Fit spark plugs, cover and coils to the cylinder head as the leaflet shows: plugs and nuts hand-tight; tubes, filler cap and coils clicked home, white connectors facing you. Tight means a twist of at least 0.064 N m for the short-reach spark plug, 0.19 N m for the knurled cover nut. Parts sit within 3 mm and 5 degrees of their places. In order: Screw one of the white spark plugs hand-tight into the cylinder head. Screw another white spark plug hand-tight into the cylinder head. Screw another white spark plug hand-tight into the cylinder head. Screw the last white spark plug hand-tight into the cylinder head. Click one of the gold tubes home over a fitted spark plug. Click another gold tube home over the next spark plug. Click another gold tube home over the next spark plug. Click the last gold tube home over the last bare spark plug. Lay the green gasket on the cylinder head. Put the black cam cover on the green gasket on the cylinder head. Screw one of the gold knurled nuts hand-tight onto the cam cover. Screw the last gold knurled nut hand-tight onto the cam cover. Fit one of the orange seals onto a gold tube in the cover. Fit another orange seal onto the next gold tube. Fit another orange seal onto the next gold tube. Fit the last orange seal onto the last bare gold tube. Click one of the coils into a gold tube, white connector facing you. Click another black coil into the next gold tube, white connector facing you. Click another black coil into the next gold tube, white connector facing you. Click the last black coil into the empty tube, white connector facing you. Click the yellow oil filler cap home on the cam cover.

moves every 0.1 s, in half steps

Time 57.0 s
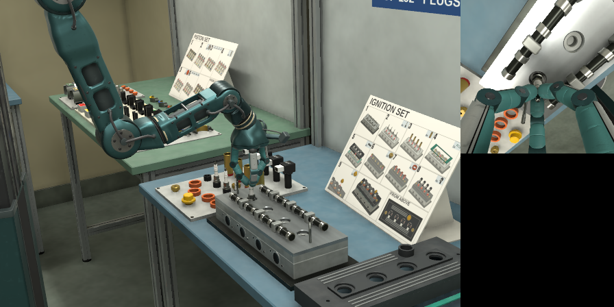C519 R505649635500600500421500438005t500491650i509505651m489506652e431604600

R499498504500500500500
R499500501m515492490
Rm515492490
hold
Rm515492491
Rt500506497i489494493m513493492
R499498504500496500500t500502499i495497497m506497497
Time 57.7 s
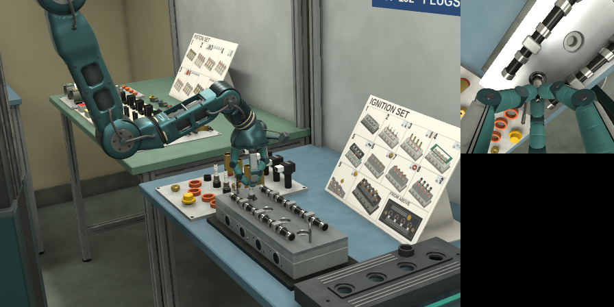C519 R505649635500600500421500438005t500491650i509505651m489506652e431604600

R499498504500488500500t500499500i501500500m499500500
R499498504499452501500t500499500
R497500503499408501500t500498500i500500499m499501500
R499500501500382500500t500499500
R501500501501376501500i499499499
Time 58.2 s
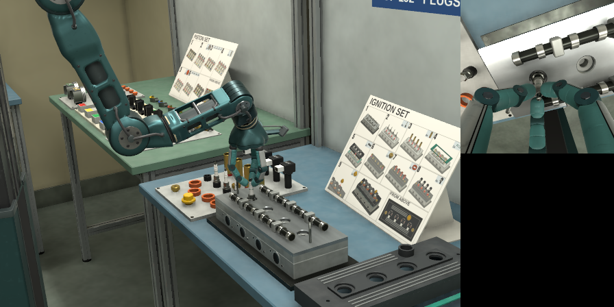C519 R504649636500600499476499403010t500489650i512507651m488507652e436603600

R503498500501376501500
R503498500501378501500t500497502i502501501m501500500
R501500501501418501500t500500502m504498500
Rt500501502m500500501
R500500500500498500500t500504501m500500499
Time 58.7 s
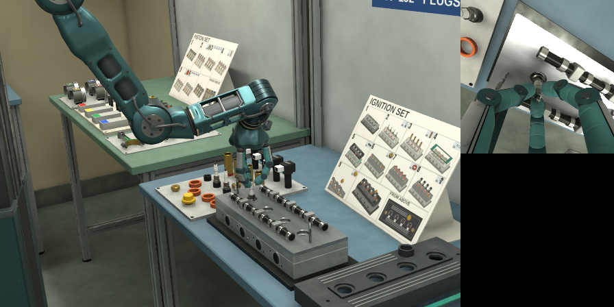C519 R505649636500600500544500410012t500489653i513508652m487508653e449597602

R500500500500508500500t500505500m500500499
R500500500500536500500t500505499
R501500499499568501500t500506497i493496497m509495496
R501500499499588499500t500511493i485492492m517490490
R501500499499592499500t500517489i479488486m523487485
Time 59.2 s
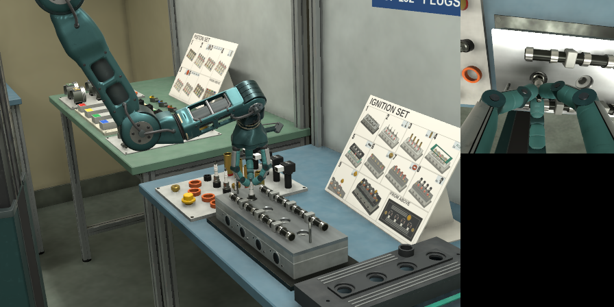C519 R505649636500600499496499400004t500493652i509505650m489507652e443600601

R500500500501594499500t500520486i478487484m526485481
R499500499500594500500t500522485i477487482m528483478
R499502499500592500500t500521485i475486479m531482474
R497502497499590499500t500517489i477487482m525485481
R496502499499558499500t500507496i490494494m511493494
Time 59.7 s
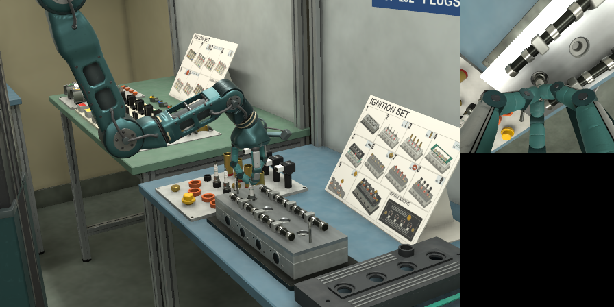C519 R505649636500600500425500434000t500497649i509505650m491505651e432604600

R496502499500520500500t500499500i501500500m500500501
Rt500498500m499501500
R496504499500496500500t500498500i501501500m498501500
R496504499t500498499i501501499m498501499
Rt500495500i503502500m496502500
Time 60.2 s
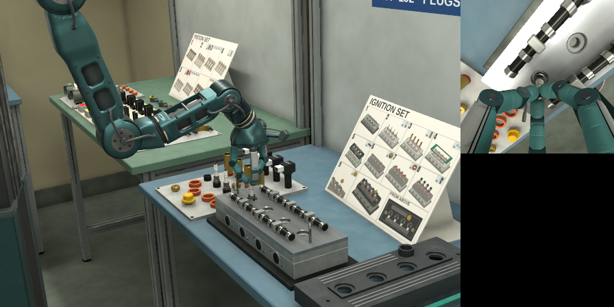C519 R505649636501600500424501435006t500493649i511506650m489507651e431604600

R497502500499500501500t500486502i509505501m491505501
Rt500485503i511506502m493504502
Rt500491502i506504502m496502501
R500492500i501500501
R501468499
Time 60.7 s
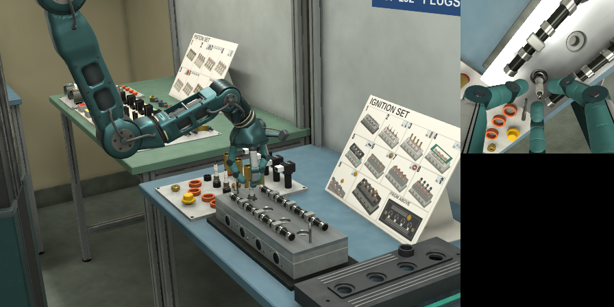C519 R504648636500600500424500435027t500478652i520511652m482511652e431604600

R496452513500494500500
R482454549500480500500
R468472585499468501500
R460494610499466501500
R455512622500468500500
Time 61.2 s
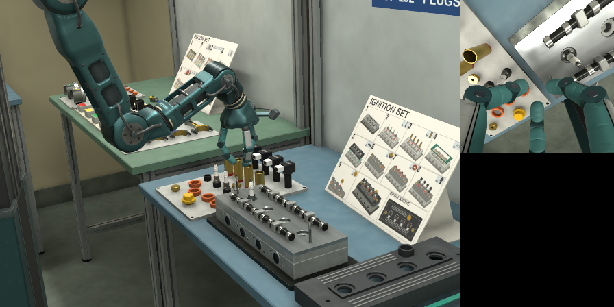C519 R498641654500600499439499420026t500478652i519511652m482511652e434603605

R452518625501470501500
R451518623501470501500
R452518622503470500500
R452520619503472500500
R452520619503472500500
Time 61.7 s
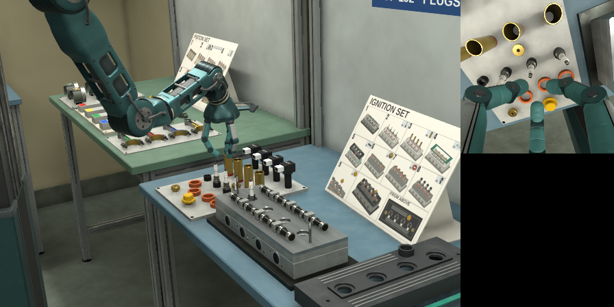C519 R486646686500600499463499407026t500478652i519511652m482511652e436598619

R457518605503474500500
R467514576503478500500
R482512546501484501500
R494506519501490501500
hold
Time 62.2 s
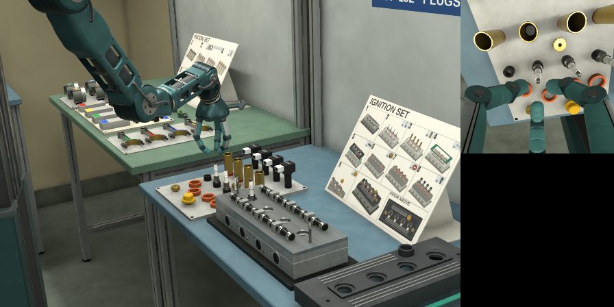C519 R480649701500600499477499403026t500478652i519511652m482511652e438593630

hold
hold
R500500500
hold
R500514500
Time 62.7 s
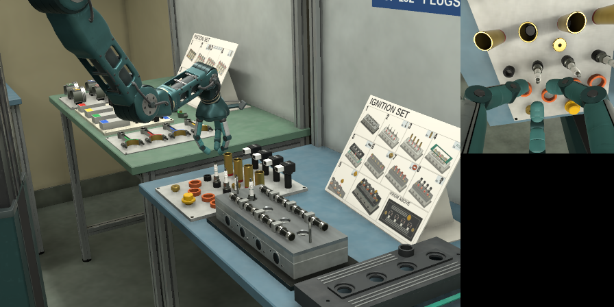C519 R480649701500600500477500403026t500478652i519511652m482511652e438593630

R499532499
R499544499
R499546499501500499500t500501500i499499500m501500500
R500544500t500505500i496498500m503498500
R500540500
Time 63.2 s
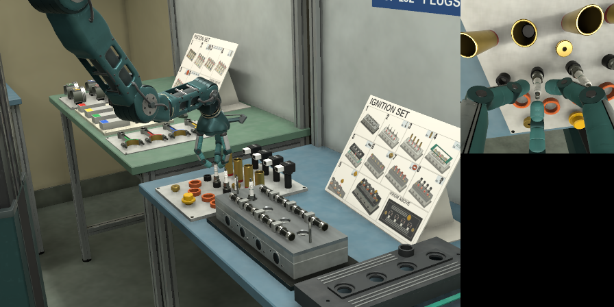C519 R480660700500600500477500403022t500481652i517510652m483510652e438593630

R500524500t500505500i496498500m504498500
Rt500505500i496498500m504498500
Rt500505500i496498500m504498500
Rt500505500i496498500m504498500
R500500500t500505500i496498500m504498500
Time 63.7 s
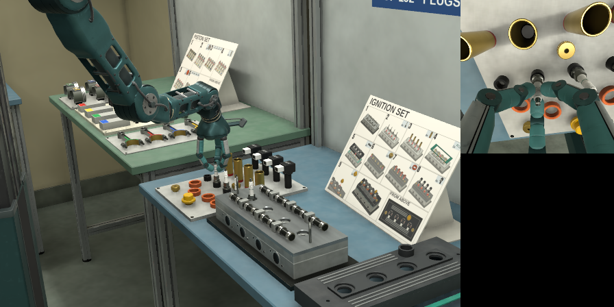C519 R480662700500600500477500403009t500489653i511507653m488507652e438593630

Rt500505500i496498500m504498500
R500498500t500502499i497498499m503498499
R501480499t500508496i490494494m510494494
R501456499t500513492i483490488m518490488
R509422487500494500500t500516490i480489486m520488486
